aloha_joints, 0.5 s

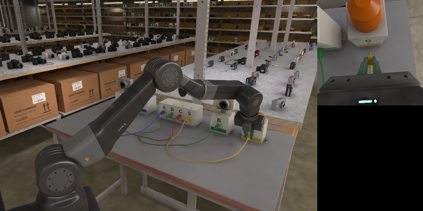R joints -1 62 37 13 60 -33, 846 -11 59, 36 20 -91, 48 -88 0, 13. Torso joints 403. Base. Camera 42 -687 570, 43 83 -35, 89 -46 0
[-0.010, 1.077, 0.642, 0.231, 1.048, -0.570, 0.12, 0.403, 0.000, 0.000, 0.000]

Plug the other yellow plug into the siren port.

[-0.016, 1.105, 0.595, 0.232, 1.055, -0.561, 0.00, 0.403, 0.000, 0.000, 0.000]
